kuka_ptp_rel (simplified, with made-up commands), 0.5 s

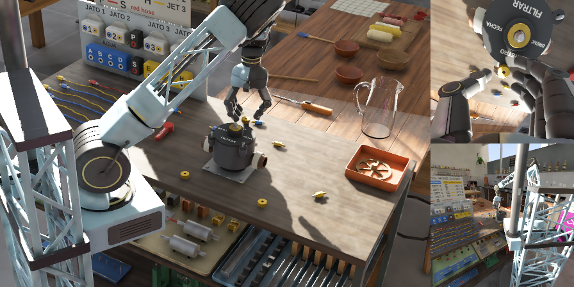R joints 17 43 56 106 -44 55 -78, 646 251 988, 0 -1 -100, -73 68 -1, 39, tips 0 -32 176, 30 30 178, 0 30 178, -30 30 178. Torso joints 519. Base. Camera -321 -1158 2010, 43 71 -56, 87 -50 4

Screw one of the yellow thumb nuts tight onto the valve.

PTP_REL {A1 -0.63, A2 0.89, A3 -1.05, A4 0.33, A5 -0.98, A6 -1.18, A7 0.03}
GRIP(24.4)
SET_thumb({thumb_x 0.0, thumb_y 8.6, thumb_z 0.1})
SET_index({index_x 0.0, index_y -7.9, index_z 0.4})
SET_middle({middle_x 0.0, middle_y -6.4, middle_z -0.6})
SET_ring({ring_x 0.0, ring_y -10.6, ring_z -0.4})
